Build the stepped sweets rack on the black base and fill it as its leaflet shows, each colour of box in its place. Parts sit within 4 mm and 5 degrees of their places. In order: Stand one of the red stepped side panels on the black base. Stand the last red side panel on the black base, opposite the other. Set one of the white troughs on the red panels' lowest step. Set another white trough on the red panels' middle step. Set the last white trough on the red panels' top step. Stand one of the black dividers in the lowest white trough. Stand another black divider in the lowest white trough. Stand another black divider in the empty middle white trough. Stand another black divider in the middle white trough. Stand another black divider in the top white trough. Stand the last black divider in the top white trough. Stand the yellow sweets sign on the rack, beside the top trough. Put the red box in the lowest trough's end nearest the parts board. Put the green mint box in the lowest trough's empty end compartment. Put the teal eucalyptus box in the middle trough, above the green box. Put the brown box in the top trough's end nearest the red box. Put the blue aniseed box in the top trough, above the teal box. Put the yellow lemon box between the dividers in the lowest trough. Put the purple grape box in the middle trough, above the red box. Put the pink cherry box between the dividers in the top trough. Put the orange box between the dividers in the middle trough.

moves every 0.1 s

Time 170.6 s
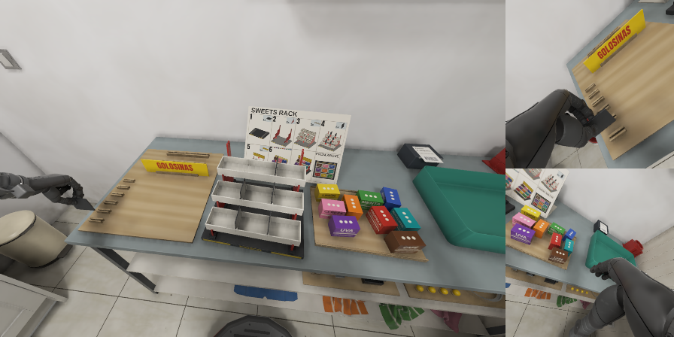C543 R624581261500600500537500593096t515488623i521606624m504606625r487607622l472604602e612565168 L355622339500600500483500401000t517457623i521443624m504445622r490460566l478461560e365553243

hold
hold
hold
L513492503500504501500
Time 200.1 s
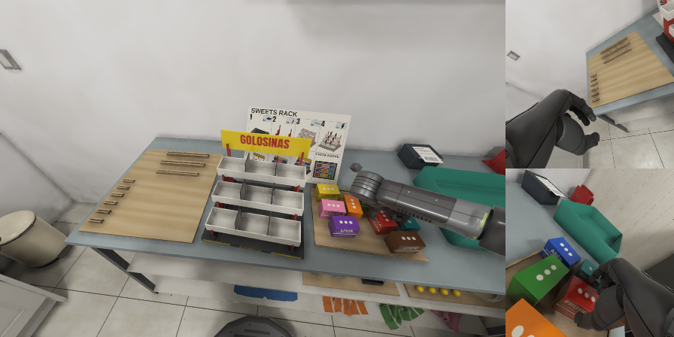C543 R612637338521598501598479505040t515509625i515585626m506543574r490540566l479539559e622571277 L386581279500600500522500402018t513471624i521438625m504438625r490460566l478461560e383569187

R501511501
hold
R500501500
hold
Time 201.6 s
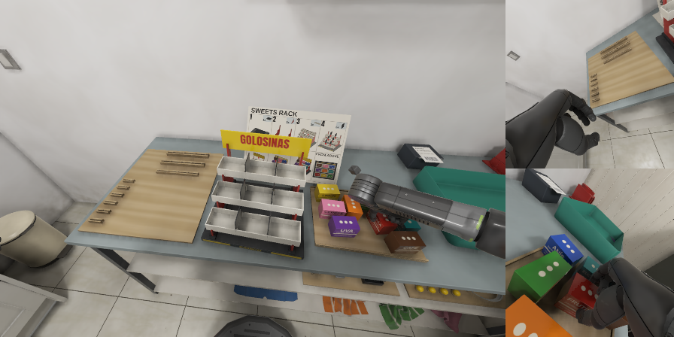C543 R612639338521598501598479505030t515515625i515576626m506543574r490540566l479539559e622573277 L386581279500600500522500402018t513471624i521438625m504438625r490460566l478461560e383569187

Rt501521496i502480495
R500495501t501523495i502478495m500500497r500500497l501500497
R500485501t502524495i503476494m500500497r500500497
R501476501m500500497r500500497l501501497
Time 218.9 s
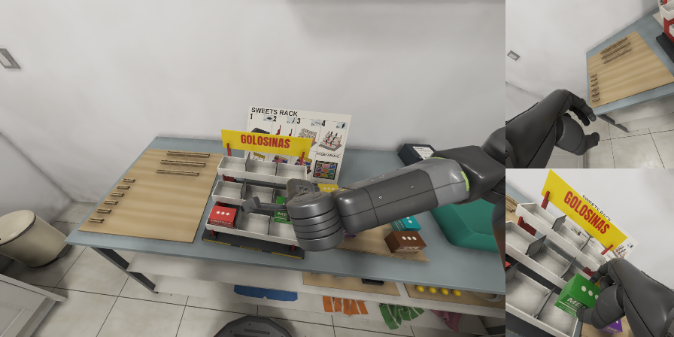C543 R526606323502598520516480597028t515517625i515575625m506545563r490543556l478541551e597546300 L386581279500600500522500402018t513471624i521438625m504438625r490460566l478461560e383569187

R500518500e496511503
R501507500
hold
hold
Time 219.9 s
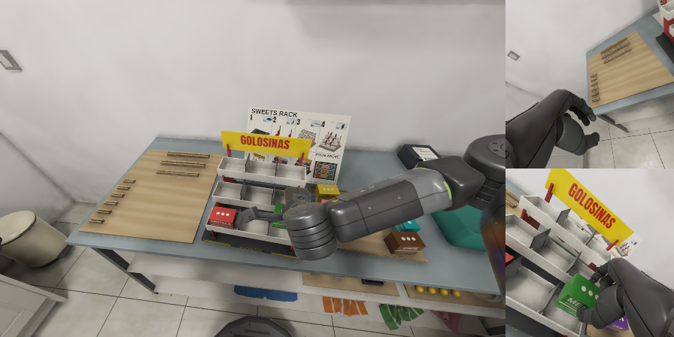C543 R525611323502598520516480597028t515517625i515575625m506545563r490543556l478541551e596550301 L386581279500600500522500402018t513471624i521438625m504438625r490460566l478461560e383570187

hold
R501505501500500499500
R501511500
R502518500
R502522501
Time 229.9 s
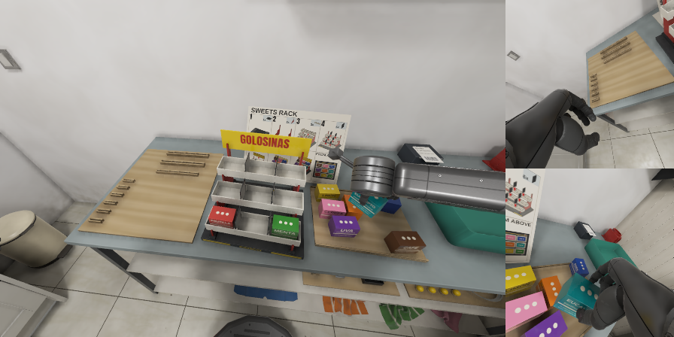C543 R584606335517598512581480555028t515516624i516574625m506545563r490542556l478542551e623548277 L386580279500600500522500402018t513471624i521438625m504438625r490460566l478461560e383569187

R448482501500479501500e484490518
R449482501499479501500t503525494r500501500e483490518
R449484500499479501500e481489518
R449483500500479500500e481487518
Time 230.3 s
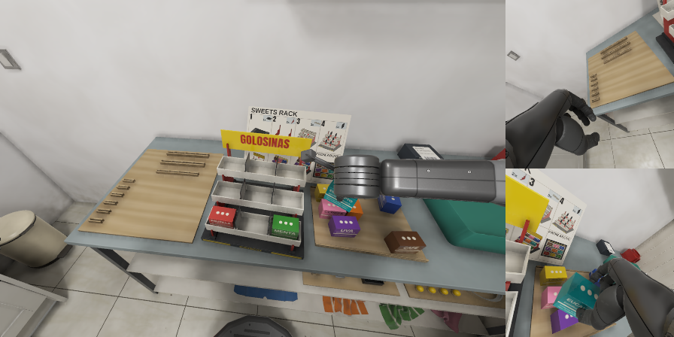C543 R563599335513598515562480576028t516516624i516574625m506545563r490543556l478542551e617544285 L386581279500600500522500402018t513471624i521438625m504438625r490460566l478461560e383569187

R449483500500479500500
R449483500500479501500
R450483501500480501500
R450484502500480501500e477490516
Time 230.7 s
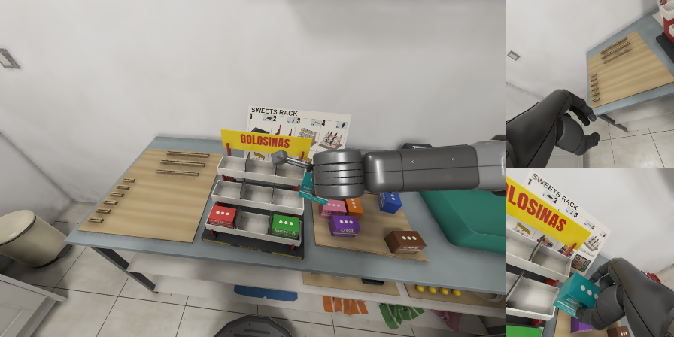C543 R542593334508598518538480590028t516516624i516574625m506545563r490543556l478542551e608540291 L386580279500600500522500402018t513471624i521438625m504438625r490460566l478461560e383569187

R453492506500481501500e475493516
R459501511500484501500e478496514
R476512515e486505511
R492518516500496500500
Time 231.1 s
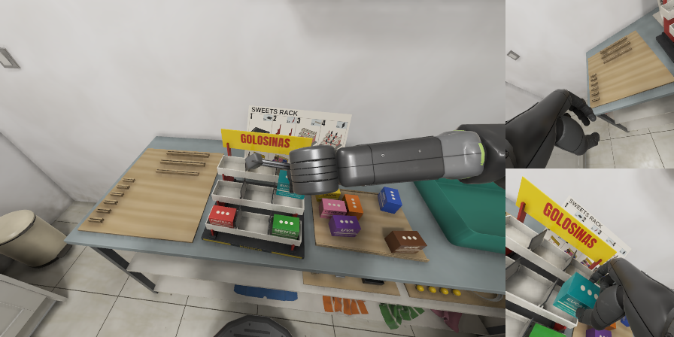C543 R529594338504598519522480596028t516516624i516574625m506545563r490543556l478542551e600539297 L386580279500600500522500402018t513471624i521438625m504438625r490460566l478461560e383569187

R502512512
R503507505
hold
hold
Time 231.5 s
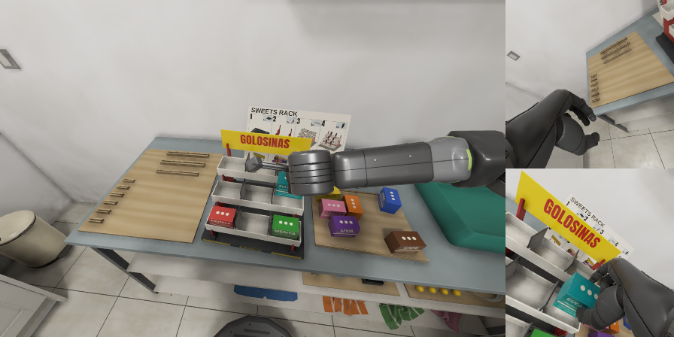C543 R529597340504598519521480596028t516516624i516574625m506545563r490543556l478542551e599541298 L386581279500600500522500402018t513471624i521438625m504438625r490460566l478461560e383569187

hold
hold
hold
R502499501
hold
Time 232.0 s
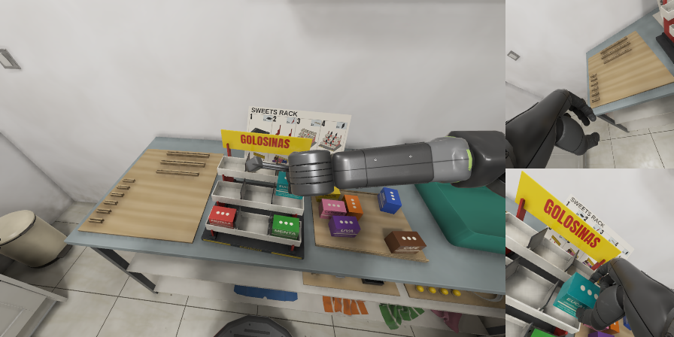C543 R529597340504598520521480596028t516516624i516574625m506545563r490543556l478542551e600541298 L386581279500600500522500402018t513471624i521438625m504438625r490460566l478461560e383569187

hold
hold
R502505501499500500500
R502511502499499499500
R502519503
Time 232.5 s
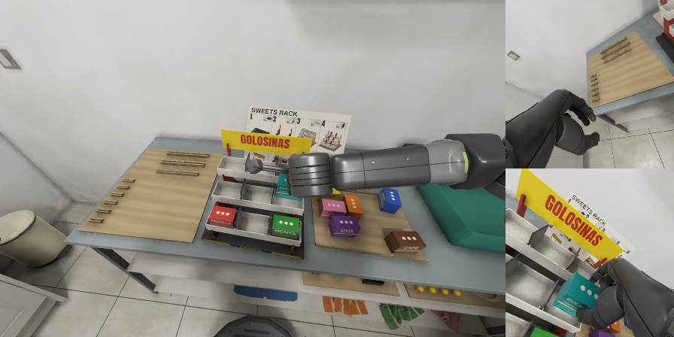C543 R529600340505598519520481596028t516516624i516574625m506545563r490543556l478542551e600542298 L386581279500600500522500402018t513471624i521438625m504438625r490460566l478461560e383569187

R501522503
R501525502
R502524501e496512503
R502521501e498509502
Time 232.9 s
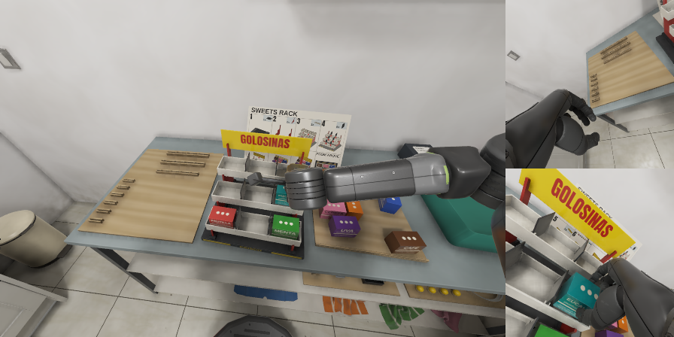C543 R529609341505598519520481596028t516516624i516574625m506545563r490543556l478542551e599548299 L386581279500600500522500402018t513471624i521438625m504438625r490460566l478461560e383569187

R501517502
R501513502
R501509501
hold
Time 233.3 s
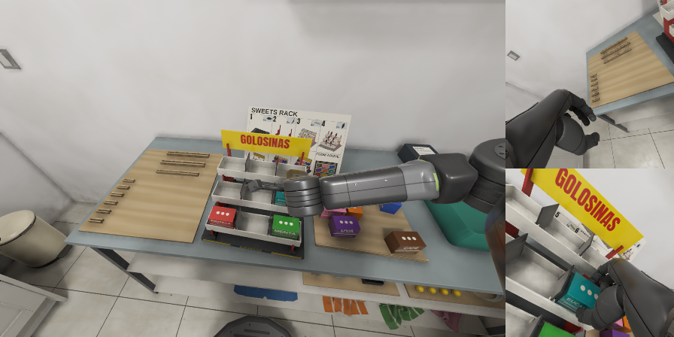C543 R529614341505598519520481596028t516516624i516574625m506545563r490543556l478542551e598551300 L386581279500600500522500402018t513471624i521438625m504438625r490460566l478461560e383569187

hold
hold
R501501501t501518497i502482496
Rt500506499i500494499
R501500500t500499500i500501500
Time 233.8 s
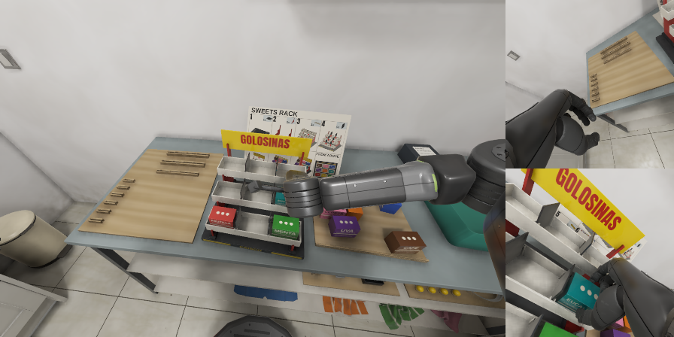C543 R529615341505598519520481596030t516515624i516574625m506545563r490543556l478542551e598551300 L386581279500600500522500402018t513471624i521438625m504438625r490460566l478461560e383569187

R501497500t500499500
R501493500t500499500i500502500
R501489500t500499500i500502500
R501483498t500496500i500505500m500500502r500499501l500499501
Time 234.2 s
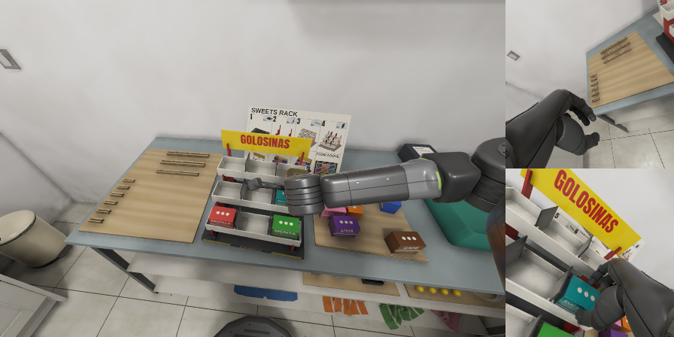C543 R529612341505598519520481596033t516513624i516577625m506545563r490543556l478542551e599550299 L386581279500600500522500402018t513471624i521438625m504438625r490460566l478461560e383569187

R500479497t500498500i500505500m500499506r500500503l500500503
R500476495i500503500r500499504l500499504e501485498
R502478493m500500506r500497504l501498506e501483497
R513487492i499500500m500500506r500497504l501498503
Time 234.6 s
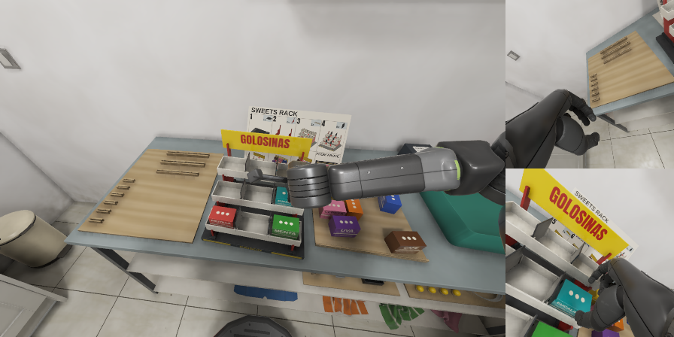C543 R529603338505598519520480596036t516512624i516581625m506544570r490540561l478540557e599545298 L386581279500600500522500402018t513471624i521438625m504438625r490460566l478461560e383569187

R527499492500499500500r500498504l500500502
R544508491500497500500r500500502l500500502
R554511489500496500500t499501500m500500501r500500502
R558511487500496501500r500500502e550508449
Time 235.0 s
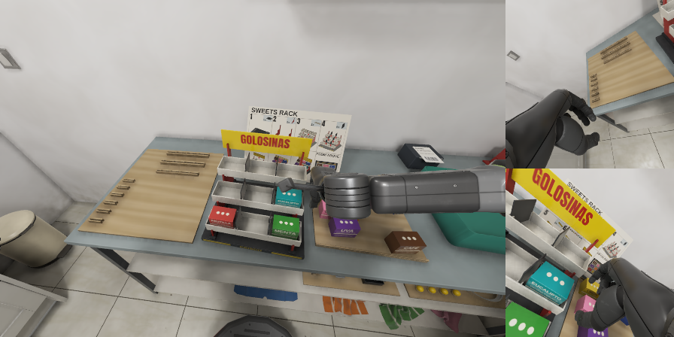C543 R546606335504598519516480597036t515512624i515581625m506544574r490539564l478540559e614546288 L386581279500600500522500402018t513471624i521438625m504438625r490460566l478461560e383569187

R557510486500497501500e546506444
R556510487500497500500r500501501e544507438
R556511487500496500500r500501501e538510433
R557511488500496500500
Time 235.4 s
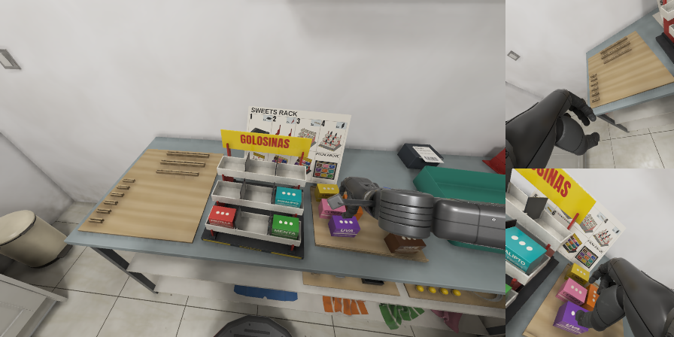C543 R568610329503598520511480597035t515512624i515581625m506544574r490540566l478540559e632549264 L386580279500600500522500402018t513471624i521438625m504438625r490460566l478461560e383569187

R557511488500496500500
R557511488500497500500
R557510488500497500500
R556510487500497500500
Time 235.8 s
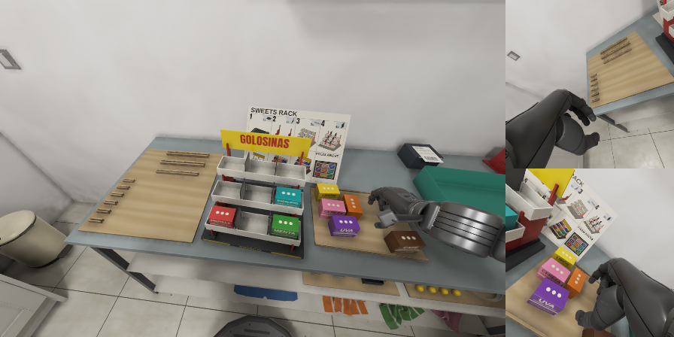C543 R590614325502598520507480598035t515512624i515581625m506544574r490540566l478540559e639554237 L386580279500600500522500402018t513471624i521438625m504438625r490460566l478461560e383569188

R557511487500496500500
R557511487500496501500
R555511488501497501500
R549517490501497500500
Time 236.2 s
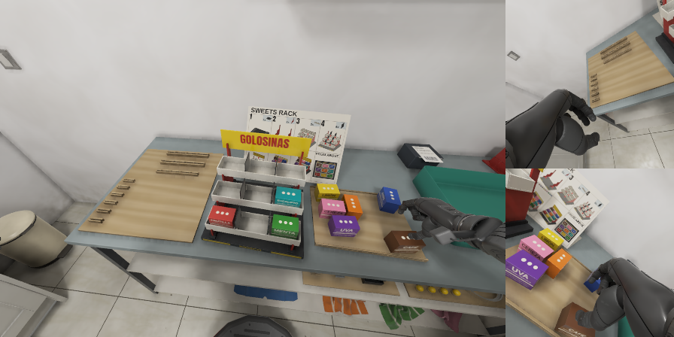C543 R612619320500598521503479598035t515512624i515581625m506544574r490540566l478540559e639558217 L386580279500600500522500402018t513471624i521438625m504438625r490460566l478461560e382569188

R541523491e495502482
R526526495e498503494
R512523498500499500500
R502515500
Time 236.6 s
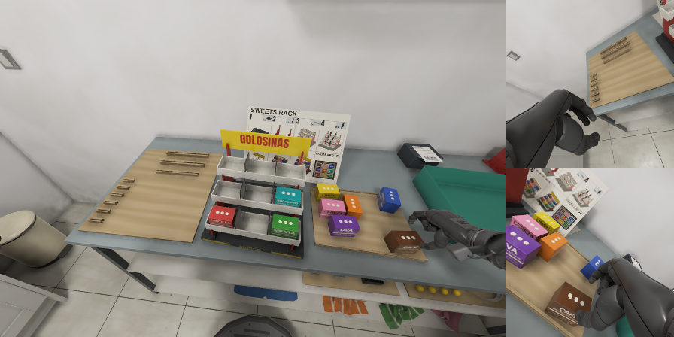C543 R621628318500598521500479598035t515512624i515581625m506544574r490540566l478540559e638558213 L386580279500600500522500402018t513471624i521438625m504438625r490460566l478461560e382569188

hold
hold
R500499501
hold
R499504502t500497500i500503500
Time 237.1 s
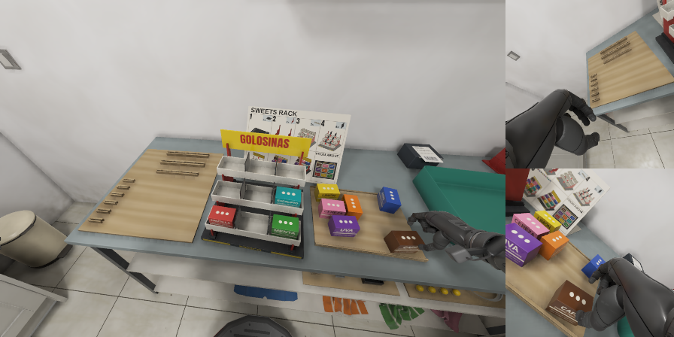C543 R622629318500598521500479598035t515512624i515581625m506544574r490540566l478540559e638558214 L386580279500600500522500402018t513471624i521438625m504438625r490460566l478461560e382569188

R497511504500501499500
R497518504
R498521503
R499519501
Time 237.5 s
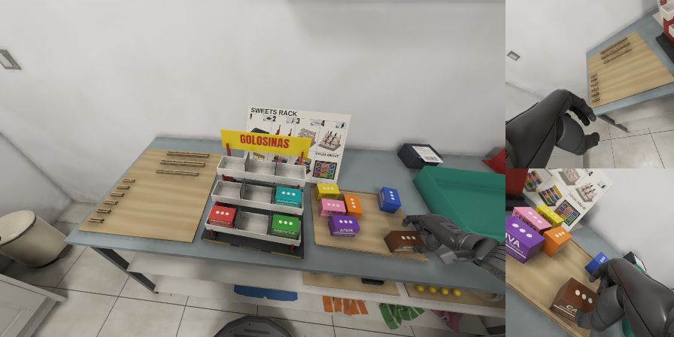C543 R621635319501598521501479598039t515510624i515584625m506544574r490540566l478540559e639558218 L386580279500600500522500402018t513471624i521438625m504438625r490460566l478461560e382569188

R500512501
R500506500
hold
hold
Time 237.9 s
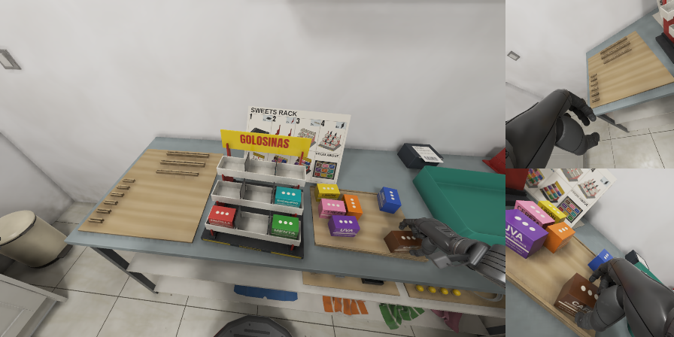C543 R621638318501598521501479598039t515510624i515584625m506544574r490540566l478540559e639558219 L386580279500600500522500402018t513471624i521438625m504438625r490460566l478461560e382569188

hold
hold
hold
R499500501
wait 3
Rt500506500i500495500
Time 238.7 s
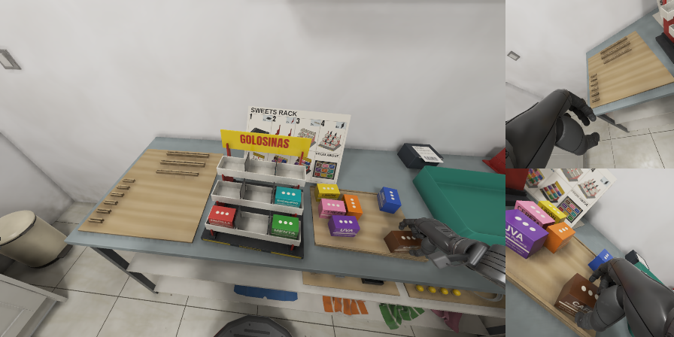C543 R621639318501598521501479598039t515510624i515584625m506544574r490540566l478540559e639559219 L386580279500600500522500402018t513471624i521438625m504438625r490460566l478461560e382569188

hold
Ri500495500
Rt500504500i500495500
Ri500495500
Rt500499500i500495500
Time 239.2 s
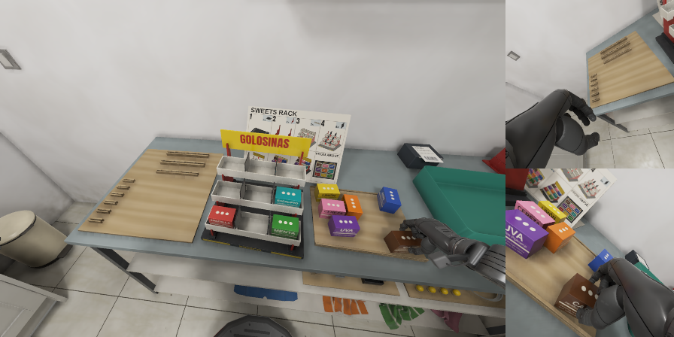C543 R621638318501598521501479598030t514515624i515577626m506544574r490540566l478540559e639559219 L386580279500600500522500402018t513471624i521438625m504438625r490460566l478461560e382569188

Rt501506499i501492499m500500499r500500499l501500500
Rt502516497i502484497m500500497r500500497l501500498
Rt502524495i503478495
Rm500500497r500500497l501500497
R499494502t502524495i503477495m500500497r500500497
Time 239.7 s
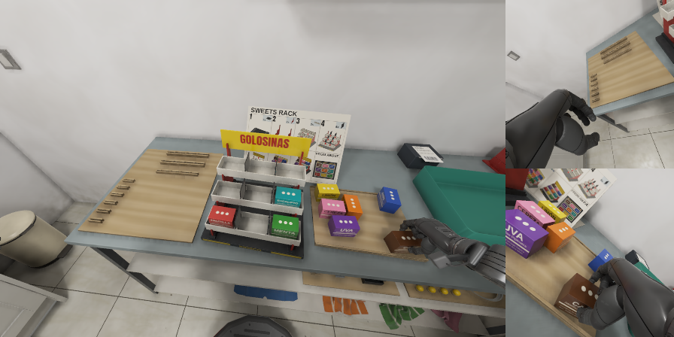C543 R621639318501598521501479598028t515517624i515575625m506544570r490540563l479540556e639558219 L386580279500600500522500402018t513471624i521438625m504438625r490460566l478461560e382569188

R499485502m500500497l501500498
R499477501m500500497r500500497l500500498
R500474500
R500479500m500500497r500501497l500500498
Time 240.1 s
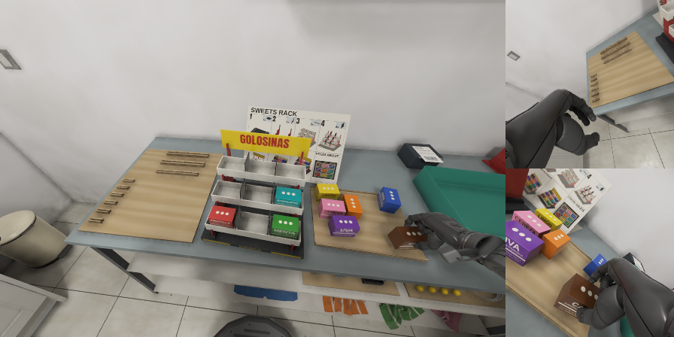C543 R620630318501598521501479598028t515517624i516575625m506544567r490540560l479540554e639558216 L386580279500600500522500402018t513471624i521438625m504438625r490460566l478461560e382569188

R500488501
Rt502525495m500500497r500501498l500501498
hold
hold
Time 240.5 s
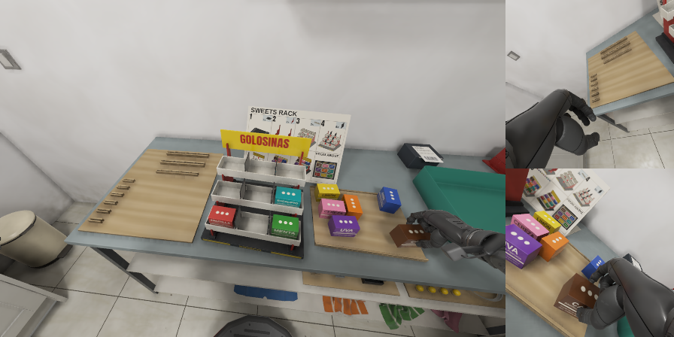C543 R620628318501598521501479598027t515517624i516575626m506544564r490541557l478541552e639558214 L386580279500600500522500402018t513471624i521438625m504438625r490460566l478461560e382569188

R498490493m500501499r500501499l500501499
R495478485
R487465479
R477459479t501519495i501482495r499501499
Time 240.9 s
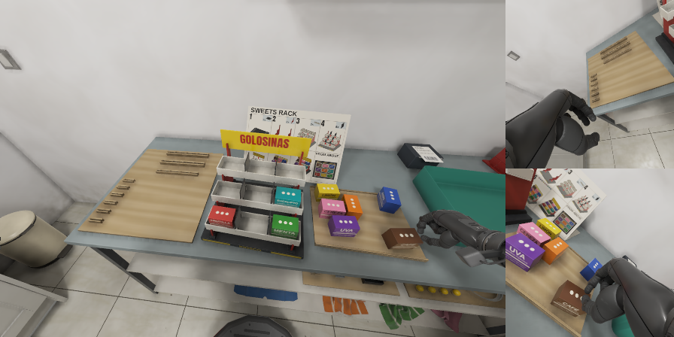C543 R617619312501598521501479598000t517540620i518554621m506545563r490542557l478542551e637558207 L386580279500600500522500402018t513471624i521438625m504438625r490460566l478461560e382569188

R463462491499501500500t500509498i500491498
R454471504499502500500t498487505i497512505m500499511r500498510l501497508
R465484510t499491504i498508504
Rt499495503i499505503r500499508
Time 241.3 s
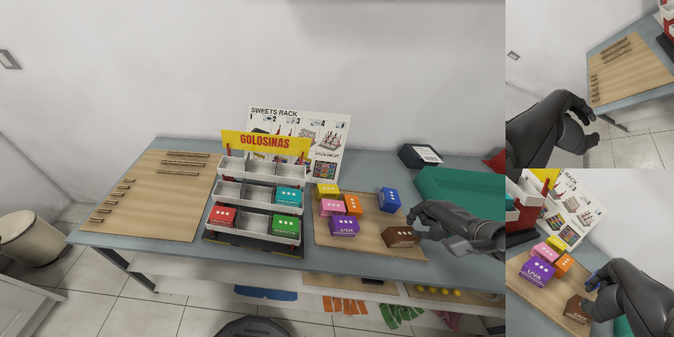C543 R604609312502598521503479598005t515532624i516561625m506543573r490540565l479539558e638558208 L386580279500600500522500402018t513471624i521438625m504438625r490460566l478461560e383569188

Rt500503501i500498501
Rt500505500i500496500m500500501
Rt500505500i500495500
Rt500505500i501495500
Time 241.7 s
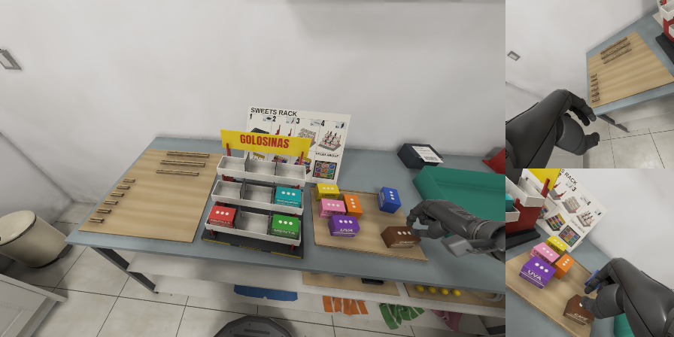C543 R604609312501598521503479598000t515538624i516556626m506544574r490540566l479539559e637558209 L386580279500600500522500402018t513471624i521438625m504438625r490460566l478461560e383569188

Ri501495500
R502501503t500495500i499505500
R508506506t500488500i499512500
R516513510500499500500t500483500i499518500
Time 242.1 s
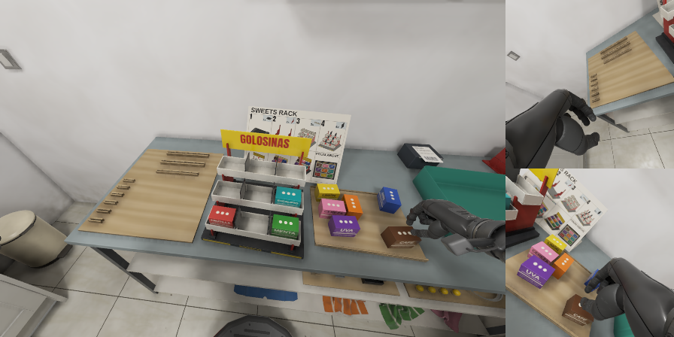C543 R605611313501598521503479598006t515532624i516562626m506544574r490540566l479539559e638558209 L386580279500600500522500402018t513471624i521438625m504438625r490460566l478461560e383569188

R524522514500498500500t500482500i499519500
R529529517500497500500t500482500i499518500
R531533519500497500500t500486500i500513500
R528532517500497500500
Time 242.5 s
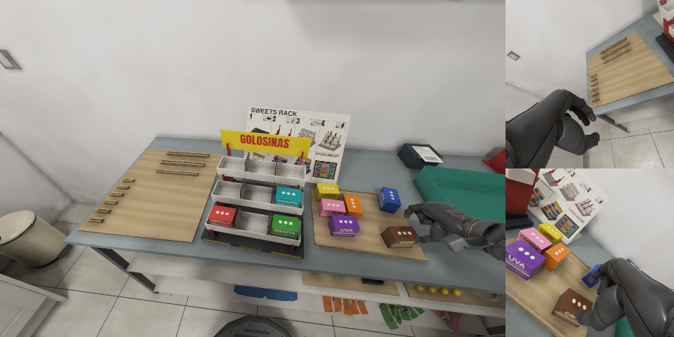C543 R616622320500598520499480598037t515511624i515582626m506544574r490540566l479539559e639557214 L386580279500600500522500402018t513471624i521438625m504438625r490460566l478461560e382569188

R519527512
R510521506
hold
R501503501
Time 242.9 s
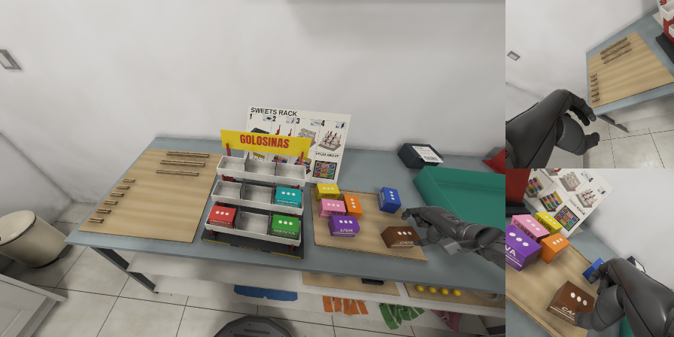C543 R620629322500598520498480598040t515509624i515584626m506544574r490540566l479539559e639557219 L386580279500600500522500402018t513471624i521438625m504438625r490460566l478461560e382569188

hold
hold
hold
R499507502
R498514502500501501500
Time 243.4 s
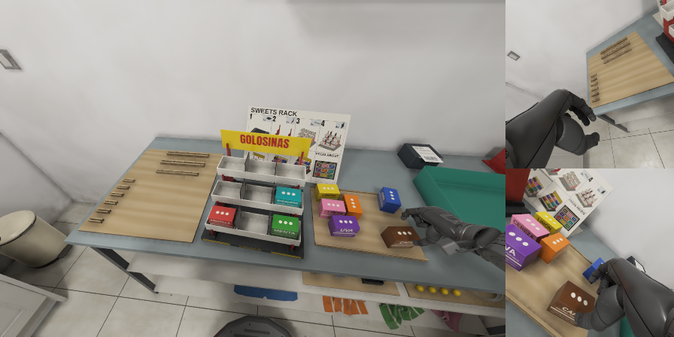C543 R620631322500598521498479598040t515509624i515584626m506544574r490540566l479539559e639557219 L386580279500600500522500402018t513471624i521438625m504438625r490460566l478461560e383569188

R499521502
R500521501
R500516500
R500510500
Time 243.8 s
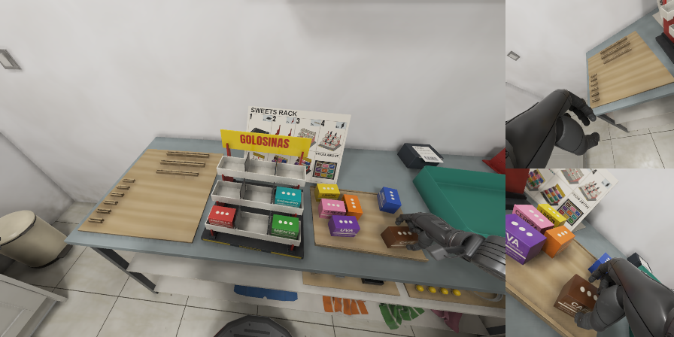C543 R620638322499598521499479598040t515509624i515584626m506544574r490540566l479539559e640557223 L386580279500600500522500402018t513471624i521438625m504438625r490460566l478461560e382569188

R500504501
hold
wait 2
Rt500506500i499496500
hold
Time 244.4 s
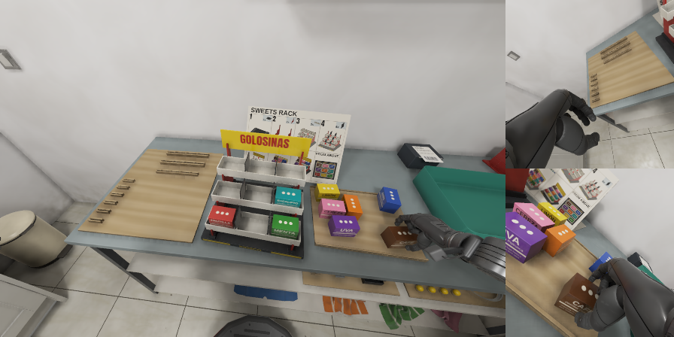C543 R620639322499598521499479598038t515510624i515583626m506544574r490540566l479539559e640557224 L386580279500600500522500402018t513471624i521438625m504438625r490460566l478461560e383569188

Ri500496500
Rt500504500i500495500
Rt500503500i500494500
Rt500503500i500494500
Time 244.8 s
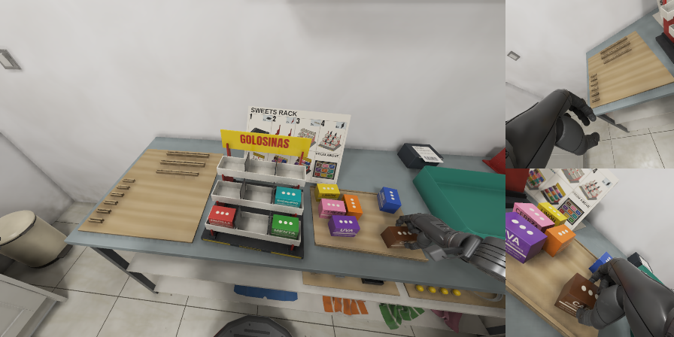C543 R620639322499598521499479598030t515516625i515577626m506544574r490540566l479539559e640557224 L386580279500600500522500402018t513471624i521438625m504438625r490460566l478461560e383569188

Rt501504499i501495499
Rt501513498i502487497m500500497r500500497l500501498
Rt502521496i503479495l501500497
Rt501523495i502478495m500500497r500500497l501500497
